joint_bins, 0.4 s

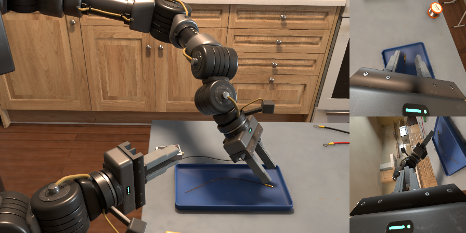R joints 79 -7 -123 48 36 23 -167, 629 236 185, 9 100 0, 0 0 -100, 11. L joints 70 51 -77 79 -49 -39 120, 706 472 54, 63 23 -74, 34 -94 -1, 42. Torso joints 696. Camera 972 -104 582, -59 60 -54, 71 71 2

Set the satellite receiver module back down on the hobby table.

128 128 128 127 128 128 128 0 153 153 134 180 99 159 116 135 127
